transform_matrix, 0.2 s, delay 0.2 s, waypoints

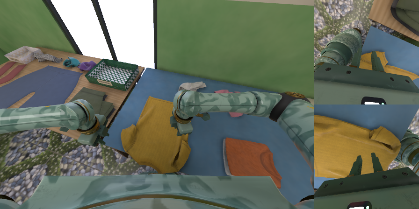R 327 -99 893, -5 0 -100, -98 -18 4, 28. L 289 242 889, -3 0 -100, 99 -15 -3, 28. Base. Head 0 54. Camera 137 0 1370, 58 0 -81, 0 -100 0
right matrix: 0.176 -0.983 -0.045 0.327 -0.984 -0.176 -0.002 -0.099 -0.006 0.045 -0.999 0.893; gripper: 0.028
left matrix: 0.151 0.988 -0.035 0.289 0.988 -0.151 0.002 0.242 -0.003 -0.034 -0.999 0.889; gripper: 0.028
base: 0.000 0.000 0.000
head: 0.001 0.949

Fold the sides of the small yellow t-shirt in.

right matrix: 0.381 -0.924 -0.024 0.370 -0.925 -0.381 0.000 -0.125 -0.009 0.022 -1.000 0.891
left matrix: 0.433 0.901 -0.018 0.297 0.901 -0.433 0.001 0.194 -0.007 -0.017 -1.000 0.890
base: 0.000 0.000 0.001
